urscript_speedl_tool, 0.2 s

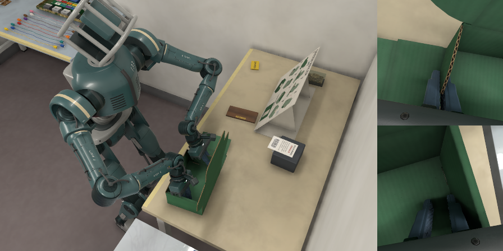R -53 1334 717, 21 93 -31, -46 -19 -87, 24. L 44 1331 903, 43 87 -23, -43 -2 -90, 4. Base. Camera 1361, -3 77 64, 100 4 0

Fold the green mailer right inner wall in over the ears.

speedl(in_tool([0.002, 0.048, 0.007, -0.01, -0.02, 0.00]), a=5) # right
rq_move(195) # right
speedl(in_tool([-0.006, -0.030, 0.014, 0.00, 0.00, 0.00]), a=5) # left
rq_move(255) # left
set_base([0.000, 0.000, 0.00])
